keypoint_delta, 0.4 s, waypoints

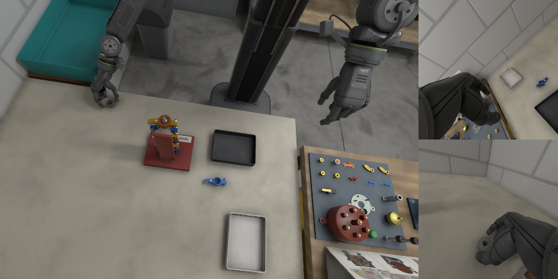R -299 727 448, 26 88 -39, -83 0 -55, 26, tips 13 13 104, 13 66 105, 5 37 62, -8 34 55, -18 33 49. L 297 388 247, 0 100 0, 11 0 99, 26, tips 12 -13 105, 13 -65 105, 5 -37 62, -9 -34 56, -18 -33 50. Base. Camera 748, 10 91 39, 99 -11 0

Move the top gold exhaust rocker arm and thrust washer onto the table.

R547383435536485524548502526t500500500i500500500m500500499l500500501 L500500500t500500500i500500500m500500499r500500499l500500500 B500500500
